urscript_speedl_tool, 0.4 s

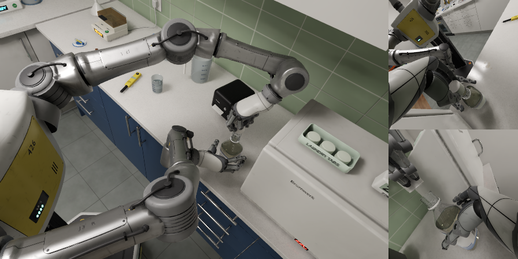R 203 750 503, 64 34 69, 74 0 -68, 104, tips 9 -10 133, 25 112 135, 6 113 135, -11 113 131. L 212 611 514, 6 100 2, 96 -6 26, 29, tips 15 -26 134, 26 -72 136, 7 -71 135, -11 -47 60. Camera 874, 7 78 62, 100 -9 0

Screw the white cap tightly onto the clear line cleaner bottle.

speedl(in_tool([0.000, 0.000, 0.020, 0.00, 0.00, 0.00]), a=5) # right
rq_move(0) # right
set_thumb([0.000, 0.000, 0.000]) # right
set_index([0.000, 0.000, 0.000]) # right
set_middle([0.000, 0.000, 0.000]) # right
set_ring([0.000, 0.000, 0.000]) # right
speedl(in_tool([0.000, 0.001, 0.019, 0.14, 0.02, -0.46]), a=5) # left
rq_move(219) # left
set_thumb([-0.003, 0.000, -0.001]) # left
set_index([0.000, 0.000, 0.000]) # left
set_middle([0.000, 0.000, 0.000]) # left
set_ring([0.000, 0.000, 0.000]) # left
